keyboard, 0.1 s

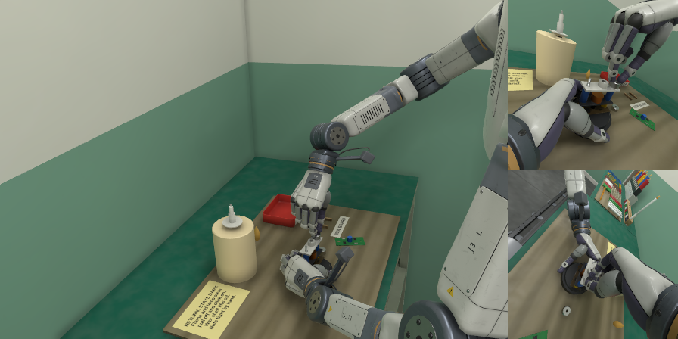R 110 575 864, -1 100 1, -53 0 -85, 0, tips 17 37 124, 16 59 126, 6 44 74, -10 40 66, -21 39 59. L 101 660 842, 38 50 78, 82 21 -53, 88, tips 15 7 124, 21 -93 126, 4 -99 125, -12 -103 121, -29 -93 108. Base. Camera 696, -3 43 90, 100 6 0

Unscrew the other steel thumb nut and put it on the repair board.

R> s1 q11 z4 L> x15
